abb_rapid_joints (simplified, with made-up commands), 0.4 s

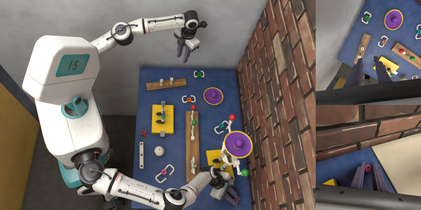R joints 81 42 -124 68 -137 55 113, 620 -510 20, 43 -57 -70, -80 -60 0, 20. L joints 105 10 -104 28 109 -102 35, 618 198 296, -8 -2 -100, 29 -96 0, 34. Torso joints 391. Base. Camera 177 -539 1474, 17 41 -90, 93 -37 1
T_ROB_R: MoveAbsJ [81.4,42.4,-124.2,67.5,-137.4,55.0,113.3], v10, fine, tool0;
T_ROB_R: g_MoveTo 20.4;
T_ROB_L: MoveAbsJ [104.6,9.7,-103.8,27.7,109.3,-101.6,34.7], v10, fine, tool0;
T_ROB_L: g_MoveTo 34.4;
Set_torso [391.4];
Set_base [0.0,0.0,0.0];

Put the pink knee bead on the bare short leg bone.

T_ROB_R: MoveAbsJ [84.4,44.0,-125.9,71.7,-137.1,56.6,114.1], v50, fine, tool0;
T_ROB_R: g_MoveTo 0.3;
T_ROB_L: MoveAbsJ [104.5,10.1,-103.8,28.5,109.3,-101.3,35.0], v10, fine, tool0;
Set_torso [393.8];
